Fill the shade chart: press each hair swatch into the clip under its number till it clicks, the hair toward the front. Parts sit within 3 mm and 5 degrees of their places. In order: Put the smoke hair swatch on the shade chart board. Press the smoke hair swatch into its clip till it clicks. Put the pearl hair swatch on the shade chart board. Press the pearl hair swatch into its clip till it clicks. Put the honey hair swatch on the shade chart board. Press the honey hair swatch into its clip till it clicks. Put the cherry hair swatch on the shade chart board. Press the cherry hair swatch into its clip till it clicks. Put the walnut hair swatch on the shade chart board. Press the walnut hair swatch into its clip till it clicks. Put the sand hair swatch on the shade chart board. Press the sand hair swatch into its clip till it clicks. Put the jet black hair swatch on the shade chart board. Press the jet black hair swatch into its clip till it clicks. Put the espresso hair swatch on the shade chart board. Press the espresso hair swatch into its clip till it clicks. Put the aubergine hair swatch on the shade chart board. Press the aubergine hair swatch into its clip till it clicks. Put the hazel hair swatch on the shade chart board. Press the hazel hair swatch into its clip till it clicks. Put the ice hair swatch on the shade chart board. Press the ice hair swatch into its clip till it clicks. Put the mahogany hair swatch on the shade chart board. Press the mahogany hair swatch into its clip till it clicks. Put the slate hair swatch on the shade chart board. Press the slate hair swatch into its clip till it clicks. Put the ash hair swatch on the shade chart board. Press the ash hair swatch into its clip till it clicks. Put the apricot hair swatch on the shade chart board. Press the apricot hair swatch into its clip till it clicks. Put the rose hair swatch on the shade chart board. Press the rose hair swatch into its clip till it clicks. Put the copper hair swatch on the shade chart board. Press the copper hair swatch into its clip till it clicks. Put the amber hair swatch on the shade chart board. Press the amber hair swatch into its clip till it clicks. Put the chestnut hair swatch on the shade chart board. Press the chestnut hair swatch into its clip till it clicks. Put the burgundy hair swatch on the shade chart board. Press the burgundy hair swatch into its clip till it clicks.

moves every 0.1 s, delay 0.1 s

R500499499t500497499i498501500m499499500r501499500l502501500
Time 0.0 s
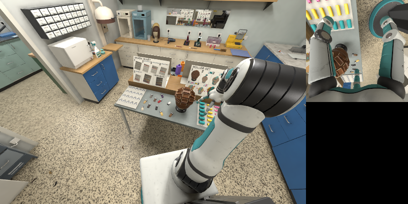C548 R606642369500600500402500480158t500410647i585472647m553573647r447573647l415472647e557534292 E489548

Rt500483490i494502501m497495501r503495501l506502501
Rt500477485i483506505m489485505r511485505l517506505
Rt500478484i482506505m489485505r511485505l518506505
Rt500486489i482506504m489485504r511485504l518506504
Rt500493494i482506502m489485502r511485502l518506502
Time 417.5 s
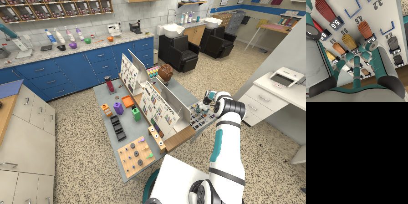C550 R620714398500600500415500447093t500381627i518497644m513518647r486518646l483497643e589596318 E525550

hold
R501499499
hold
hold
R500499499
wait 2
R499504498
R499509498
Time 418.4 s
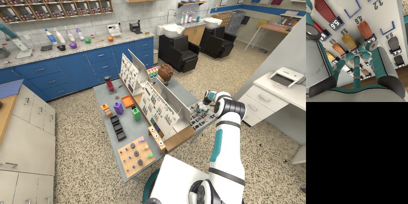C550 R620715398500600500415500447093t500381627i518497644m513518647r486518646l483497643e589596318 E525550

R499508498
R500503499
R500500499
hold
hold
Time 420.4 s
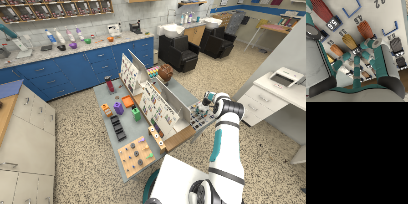C550 R620717398501600500415501447093t500381627i526493645m513518647r486518646l475493644e589598319 E525550

R499495498
R499488498i509500502l489501503
R503485503i506500500l491500501
R507487509i499500499l499499499
R510494512i494499499l507498499
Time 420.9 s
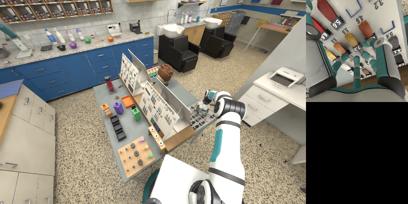C550 R621713399500600500415500447093t500381627i533493647m513518647r486518646l465494647e589595318 E525550

R509501512i493499500l508499499
R505506507l507499500
R501508500i497500500
R498508496i498500500
R497507496
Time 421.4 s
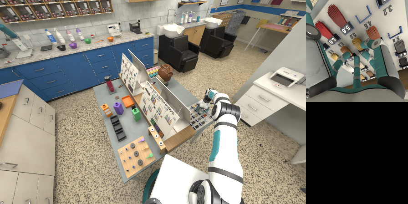C550 R623715403500600500415500447093t500381627i526492646m513518646r486518646l474492647e590604319 E525550

R498508497
R499509497m502505503
R499509498m503508504
R499508498m502509505
Rm502510505
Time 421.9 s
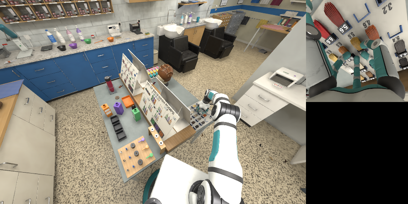C550 R623716403500600500415500447091t500381627i525492646m512515644r486518646l475492647e590604320 E525550

Rm501511505
R499506498m500511504
R500499499m500512504
R501489500500502500500
R502472499501508500500m501510504
R502456496501515500500m503500502
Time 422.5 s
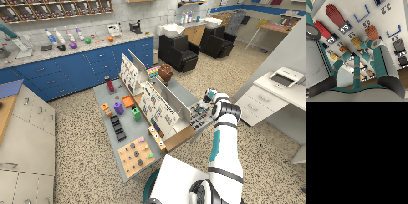C550 R623713402500600499414500450096t500381627i525492646m511525647r486518646l475492647e590603319 E525550

R503453492500522500500m502494500
R503457489500527500500m501493499
R504462487500529500500m500494498
R505465486500530500500
R506469484499530501500
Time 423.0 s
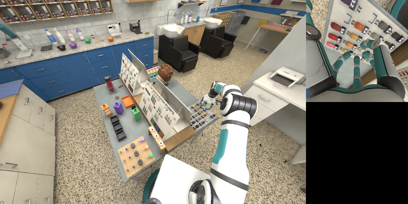C550 R624691398500600500400500493094t500381627i525492646m514519647r486518646l475492647e589584314 E525550

R507471483500529501500
R507474481500529500500
R507476479499529500500
R507478478499529500500
R508480478500530500500
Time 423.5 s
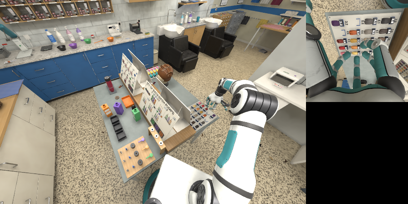C550 R628676389500600500412500547093t500381627i525492646m514518647r486518646l475492647e589570306 E525550

R509481477500530500500
R509483476500529500500
R509484474499529500500
R510485473499529501500
R510487473500529501500
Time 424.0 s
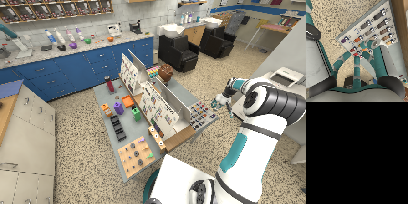C550 R633667376500600500451500587093t500381627i525492646m514518647r486518646l475492647e589560297 E525550

R510488472500530500500
R510489470499530500500
R511489469499529500500
R512490467500529500500
R513491465500529500500
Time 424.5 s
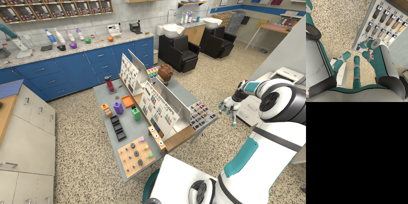C550 R639661361500600500505500600093t500381627i525492646m514518647r486518646l475492647e589551287 E525550

R513492462500529500500
R514493460499527500500
R513494463499519500500
R511496469500511500500
R506498482
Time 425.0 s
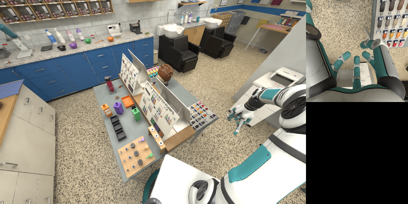C550 R646658342500600500548500588093t500381627i525492646m514518647r486518646l475492647e589544276 E525550

hold
R500499499499500500500
hold
hold
Rt500501501i508497500m496495500r504495500l507502501
Rt500514511i510496501
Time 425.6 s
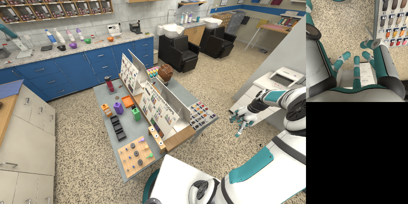C550 R647658339500600500550500586093t500381627i525492646m514518647r486518646l475492647e589543274 E525550

Rt500522516i515495504m496495500r504495500
Rt500523515i515495503m496495500r504495500l507502500
Rt500526512i515495502m497496500l507502499
Rt500529509i516495501l507502499
Rt500530507i516495501
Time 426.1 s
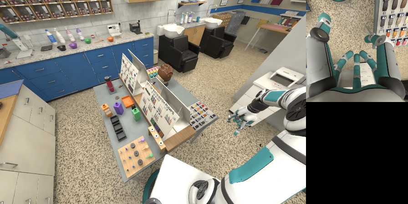C550 R647658339500600500550500587064t500408646i544486650m508511647r492511647l484495648e589543274 E525550

Rt500530504i516495500
Rt500526502i516495499
Rt500524500i516495498
Rt500522499i513496498
Rt500521497i510497498
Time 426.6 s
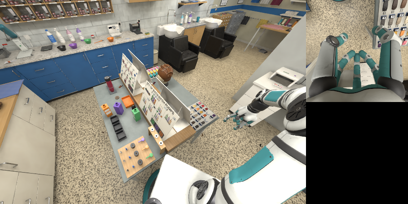C550 R647658339500600500550500587032t500453653i568478650m508510647r492510647l488496647e589543274 E525550

Rt500520496i508498499 B499500500
Rt500520495i506498499 B494503500
Rt500514496i505498499 B483509500
Ri505498499 B471515500
Rt500503499i505498499 B460520500
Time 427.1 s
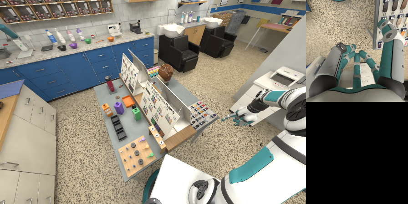C550 R646659338499600499550501587011t500485648i580474648m508510647r492510647l488496647e587543272 E525550

R497498498 B452523500
B447526500
B445528500
B445528500
B448526500
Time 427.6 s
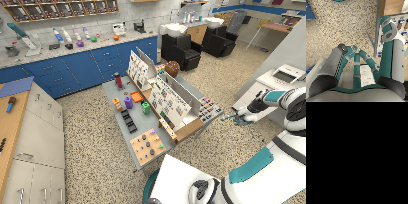C550 R647658339500600500550500587010t500487647i586472647m508510647r492510647l488496647e588543274 E525550

B454523500
B462519500
B473513500
B485507500
B494504500
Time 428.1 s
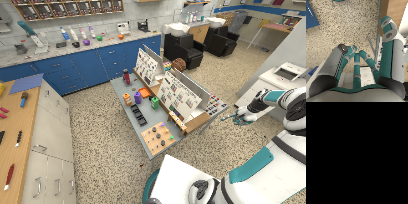C550 R647657339500600500550500587010t500487647i586472647m508510647r492510647l488496647e590543275 E525550

B493507500
B487515500
B478525500
B472532500
B467537501
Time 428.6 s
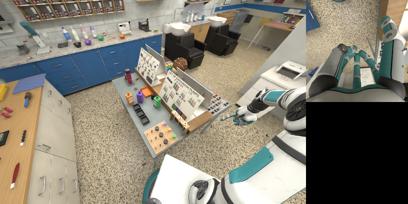C550 R646659339499600500550501587010t500487647i586472647m508510647r492510647l488496647e587543273 E525550

B465539501
B465539500
B466538500
B469535501
B474529501
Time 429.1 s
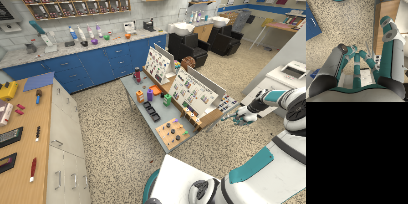C550 R647658339500600500550500587010t500487647i586472647m508510647r492510647l488496647e589543274 E525550

B480522500
B488514500
B495507500
B498508500
B497517500
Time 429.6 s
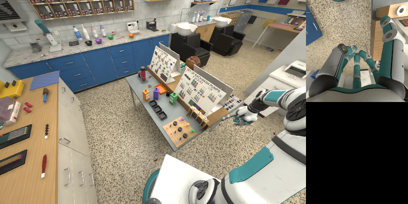C550 R648658339500600500550500587010t500487647i586472647m508510647r492510647l488496647e590543274 E525550

B494530500
B492541500
B490548500
B490552500
B490553500
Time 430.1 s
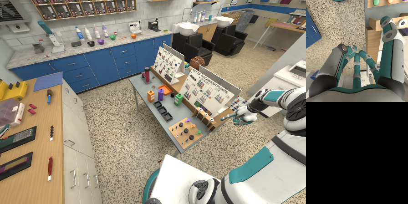C550 R646658339500600500550500587010t500487647i586472647m508510647r492510647l488496647e588543274 E525550

B490551500
B490546500
B492538500
B494528500
B497517500
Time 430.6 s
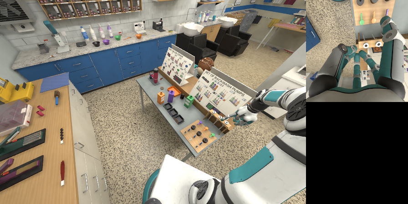C550 R647658339500600500550500587010t500487647i586472647m508510647r492510647l488496647e590543273 E525550

B500508500
B504511500
B508523500
B513537500
B516547500
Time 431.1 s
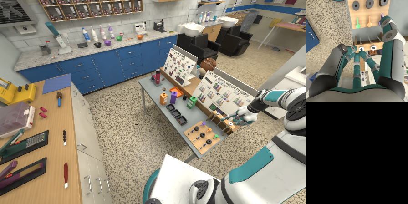C550 R646658340499600500550500587010t500487647i586472647m508510647r492510647l488496647e587543275 E525550

B518554500
B519557500
B519555500
B518550500
B515541500
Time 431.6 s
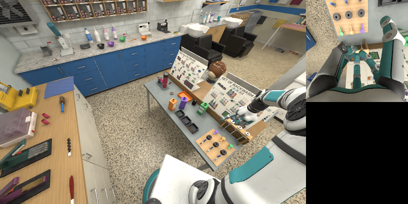C550 R647658339500600500550500587010t500487647i586472647m508510647r492510647l488496647e589543273 E525550

B510530500
B505516500
B503506500
B505505500
B509511500
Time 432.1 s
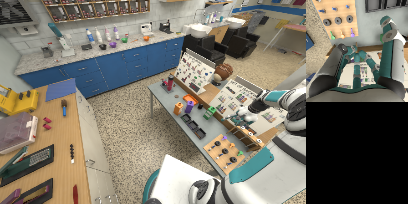C550 R648658338500600500550500586010t500487647i586472647m508510647r492510647l488496647e590543273 E525550

B515519500
B520525500
B525531500
B529536500
B533540499
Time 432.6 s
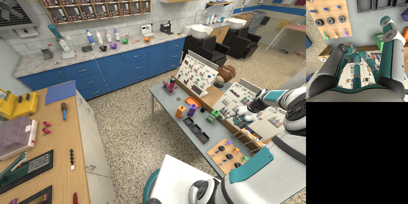C550 R647658339500600500550500587010t500487647i586472647m508510647r492510647l488496647e589543274 E525550

B536544499
B539548500
B541551500
B543553499
B547558506
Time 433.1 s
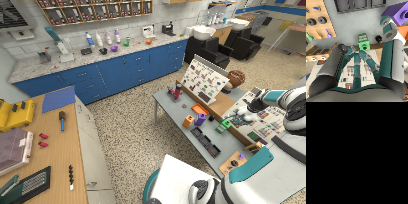C550 R648657339500600499550500587010t500487647i585472647m508510647r492510647l488496647e592543274 E525550

B549557503
B548554499
B546551497
B540552498
B537552499
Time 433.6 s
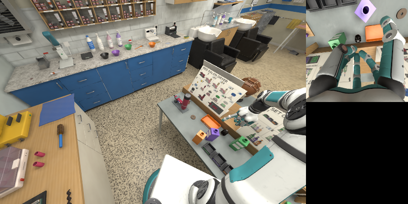C550 R646660338499600499550501586010t500487647i585472647m508510647r492510647l488496647e586544273 E525550

B535548499
B534543498
B531538498
B528534499
B524529500
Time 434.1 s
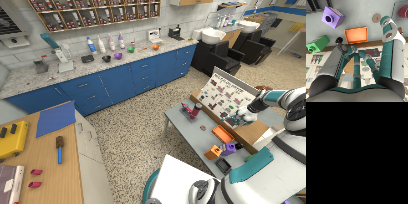C550 R647658339500600499550500587010t500487647i585472647m508510647r492510647l488496647e589543273 E525550

B519523500
B514517500
B509511500
hold
hold
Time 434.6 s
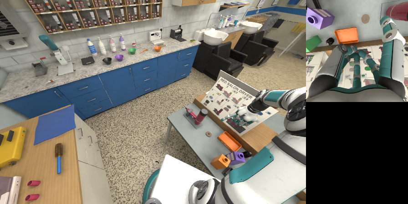C550 R647658338500600500550500587010t500487647i585472647m508510647r492510647l488496647e589543273 E525550

hold
hold
hold
hold
hold
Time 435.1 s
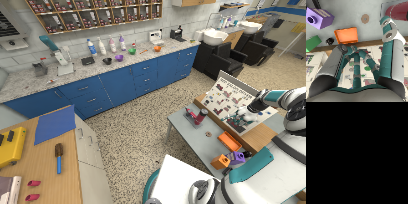C550 R647658339500600500550500587010t500487647i585472647m508510647r492510647l488496647e589543274 E525550

hold
R497505505499504500500
R495512512498509500500
R492520521497516499500
R489525527496522499500
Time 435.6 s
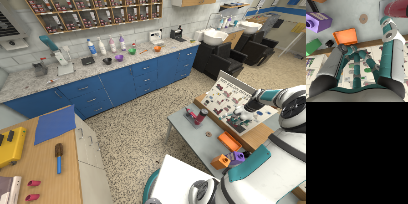C550 R646662343500600498558502581010t500487647i585472647m508510647r492510647l488496647e590545277 E525550

R488526529496525498500
R489524528496527498500
R490523526495528497500
R490523525495528496500
R490522526495527496500
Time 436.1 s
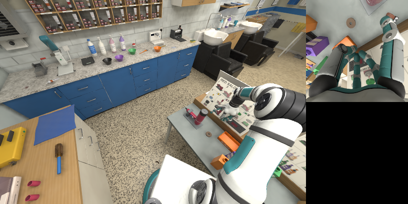C550 R639676358500599488590505544010t500487647i585472647m508510647r492510647l488496647e593557292 E525550

R490521526496527496500
R490522527496528495500
R490523528495527494500
R489524529495526494500
R489524527496523494500
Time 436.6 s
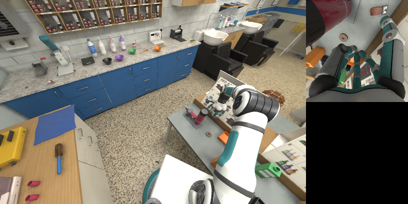C550 R634688373501597478600498494010t500487647i585472647m508510647r492510647l488496647e593574306 E525550

R492521520498517495500
R495516513499511497500
R498508506500506499500
R499504501
R500501499
